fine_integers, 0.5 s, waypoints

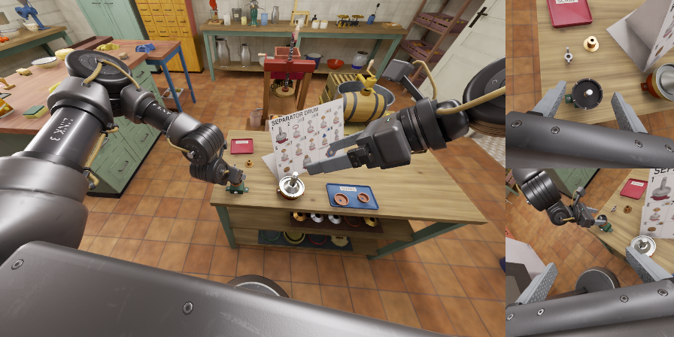R 377 -87 408, 19 66 -73, 84 -50 -23, 110. L 506 159 127, 57 -13 -81, -22 -98 0, 73. Base. Camera 125 14 648, 62 12 -77, 18 -98 0
37726,-8656,40778,-22330,-11415,-6727,11000,50604,15927,12738,29087,-3223,9465,7314,0,0,0

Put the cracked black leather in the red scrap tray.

37731,-8649,40781,-22330,-11416,-6729,11000,51194,15897,10531,29072,-3265,9458,6709,6,1,1
